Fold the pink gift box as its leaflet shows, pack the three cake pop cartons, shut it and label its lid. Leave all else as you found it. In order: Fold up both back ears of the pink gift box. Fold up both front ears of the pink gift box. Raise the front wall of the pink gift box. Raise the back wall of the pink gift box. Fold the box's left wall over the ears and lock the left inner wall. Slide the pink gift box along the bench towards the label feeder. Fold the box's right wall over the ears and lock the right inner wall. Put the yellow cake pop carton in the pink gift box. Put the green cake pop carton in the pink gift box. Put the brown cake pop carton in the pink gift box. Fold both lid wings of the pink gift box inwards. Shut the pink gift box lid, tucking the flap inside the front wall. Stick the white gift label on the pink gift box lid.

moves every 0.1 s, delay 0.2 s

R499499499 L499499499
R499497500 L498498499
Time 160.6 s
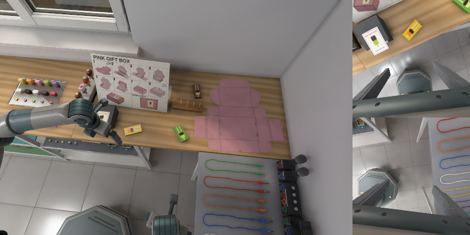C564 R492719246500600500592500460128e490649161 L421713335500600500592500460128e338660320

R499494500e501495502 L498495500e502497500
R499489500e501490502 L498489500e502492500
R498484499e501484502 L498484500e502486500
R498479499e501479502 L499479499e502481500
R498473499e500475502 L499474499e502477500
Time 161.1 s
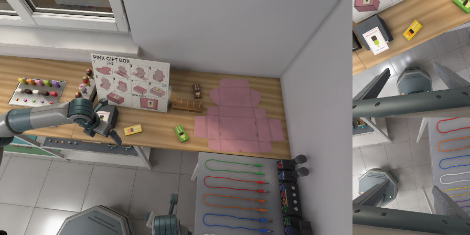C564 R492717246500600500592500460128e490647161 L421712335500600500592500460128e338659320

R499468499e500473502 L499469499e503474499
R499467499e499472502 L499467499e503473499
R499468499e500472502 L499468499e503473499
R499471500e500472503 L499471499e502474500
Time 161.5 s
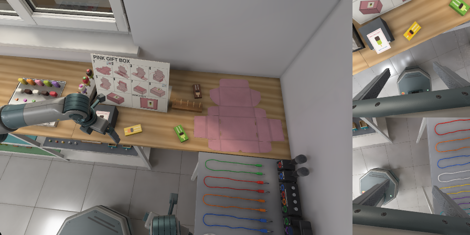C564 R492709246500600500592500460128e490639161 L421703335500600500592500460128e338651320

R499472500e501473503 L498472499e502475500
R498472500e500473503 L498473500e502475500
R498473499e501474502 L498474500e502476500
R498473499e501474502 L499473499e502475500
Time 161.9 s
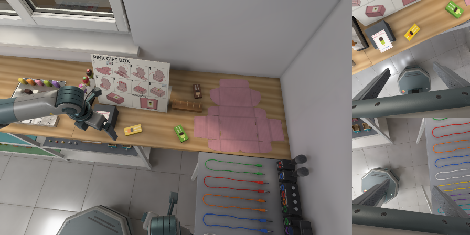C564 R492699246500600500592500460128e489630161 L421693335500600500592500460128e338641319

R499472499e501473502 L499472499e503475500
R499472499e501473502 L499472499e502475500
R499472499e501473502 L498472499e502475500
R498473499e501474502 L498473499e502475500
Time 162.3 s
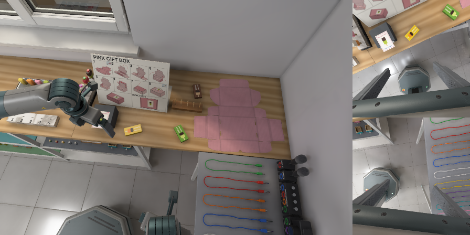C564 R492690246500600500592500460128e489621161 L421684335500600500592500460128e338632319

R498472499e501474502 L498472500e502475500
R498473499e501474503 L499473500e502475500
R499472500e501473503 L499473499e502475500
R499473500e501473503 L499473499e502475500
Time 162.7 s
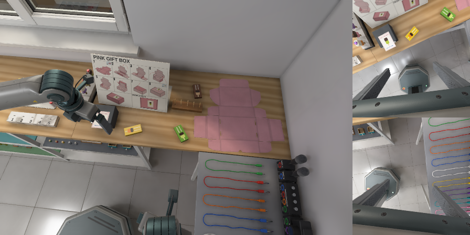C564 R492680246500600500592500460128e489612161 L421675335500600500592500460128e338623319

R499472500e501473503 L498473499e502475501
R498472499e500473502 L498472499e502475500
R498472499e500474502 L498473499e502476500
R498473499e500474502 L498473499e503476500
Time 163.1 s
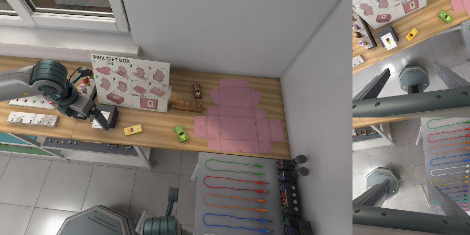C564 R492671246500600500592500460128e489602161 L421666335500600500592500460128e338614319

R499473499e501474502 L498473499e503476500
R499473499e501474503 L499473499e503476500
R499473499e501474503 L499473500e503476500
R498475499e501475503 L498475500e502476501
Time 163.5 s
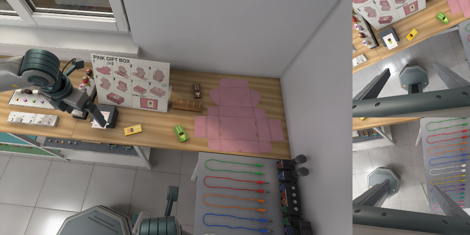C564 R492662246500600500592500460128e489593161 L421657335500600500592500460128e338605319

R498478499e502476503 L498479499e501477502
R498483499e503481503 L498484499e501482502
R498489500e502488503 L498490499e502489502
hold
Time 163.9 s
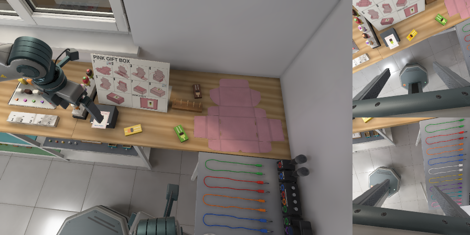C564 R492654246500600500592500460128e489585161 L421648335500600500592500460128e338596320

hold
hold
hold
R500515492500499500500 L501505496492486493460
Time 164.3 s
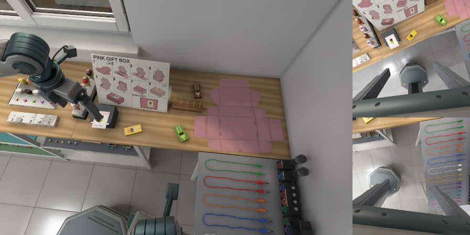C564 R492652246500600500592500460128e490582161 L421646335500600500592500460128e338593320

R502533486 L503513494483473487460
R504547481500498500500 L505519494475462484460
R504550481500498500500 L506520494471458485460
R504550480500497500500 L506519493468457487460e461534526
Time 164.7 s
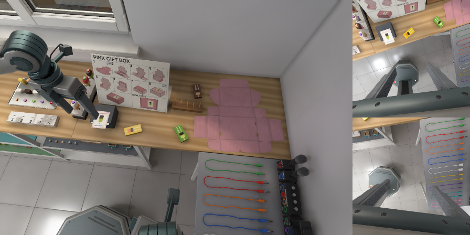C564 R492658243500600500592500461128e492585159 L422649334509599489597489478079e334596323

R503547480 L506517493468459490460e462532522
R502533485500498499500e515531491 L503511495476471493461
Re514527497 L501505497487484497500
Re513524501
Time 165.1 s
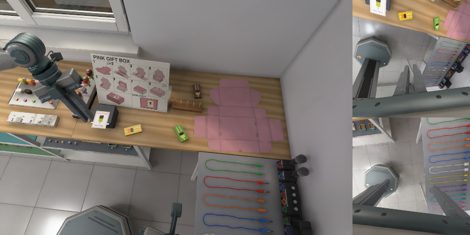C564 R494676237499600500593501463128e498597153 L424656332533588466592478533000e321606332

R499504497500500500460e513526501 L500501498496495499500
R501518492500499500460e514534497 L502506497486484498500
R502534486500498500460 L503512496473471498500
R503545483500498500460 L503516497463462499500
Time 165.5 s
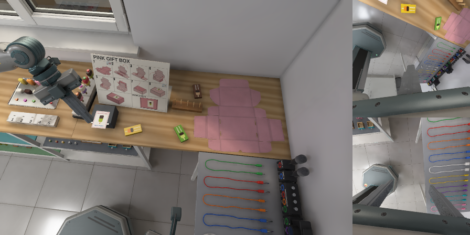C564 R494679236500600500593500464092e502606151 L425657331539584462587480545000e317610335

R503550483500498500460 L504517497457458501500
R504551485500498500460 L504517498455458503500
R504552489499498499473 L504516498453458505500e466531507
R504552497 L504517499451459507500e470527505
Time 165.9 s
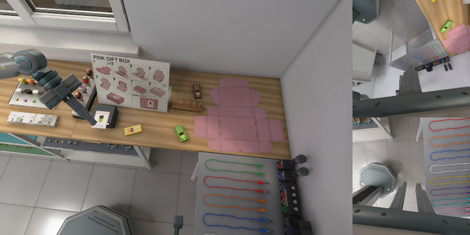C564 R496695231499600501594501466013e506621146 L427663330558565451559508581000e307619339

R503551507500499499500 L504517500451461508500e473523503
R503544517500498500500 L504517502454465509500e479520502
R502536524500497500500 L503516502457469509500e482517501
R502528530500496500500e513607531 L502516502459471509500e485512500
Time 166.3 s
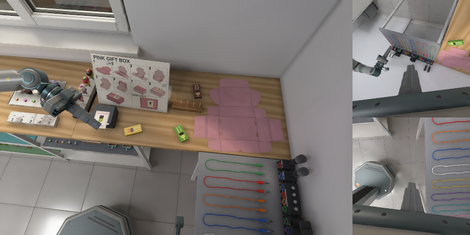C564 R498713231500600500595500468000e508628147 L428669330576544453514560579000e296629341

R501521535500496499500 L501516502459471510500
R499515541500495499500 L500517502458471511500
R497510548500494499500 L500519503455470513500
R497507553500494499500e499550565 L500522503453469514500
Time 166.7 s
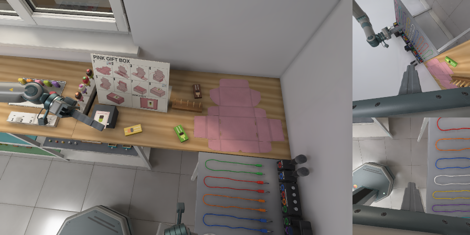C564 R499723241499600500596501472000e513659155 L430675331587533463482590540000e290633342

R497504555500493499500e501524563 L500523503452468515500
R497501555500493499500e503504559 L500525502453467516500
R497500555501493499500e503493555 L499526502455467517500
R498500555501494499500e501491554 L499527502456467517500
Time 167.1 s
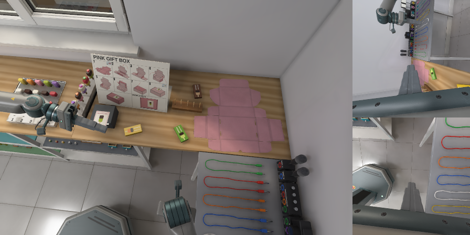C564 R499726259499600499598500479000e514680176 L431683332592533478462590477000e288632341

R498500555501494499500e499490553 L498527502458466518500
R498500555501494500500e495494554 L497528502460466518500
R498500556501493500500e491500555 L497527502462465518500
R497500555501493500500e489500553 L496528501464465518500
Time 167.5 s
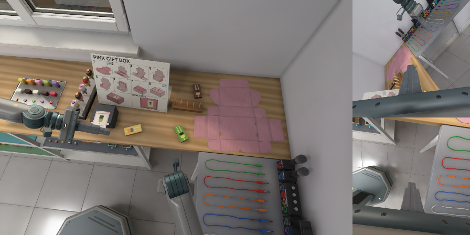C564 R499726278500600499599500487000e515677195 L431692333589546494467555423000e293626341

R497500555501493499500e488494553 L495528501466463519500
R497500555501494499500e486492552 L495528501468462519500
R498500555501494499500 L494527501471460519500
R497501555501494499500 L494528500472459519500
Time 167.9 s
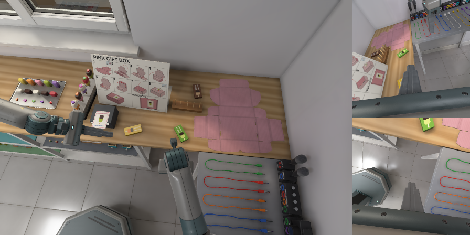C564 R499727297499600499600500495000e512676213 L430702334576565506498512401000e303617338

R497501555501493499500 L493527499474458519500
R497501555501493499500 L493527498475456518500
R497501555501494500500 L493526497477454518500e550500489
R497500555501494500500 L492526497478452519500e550507490
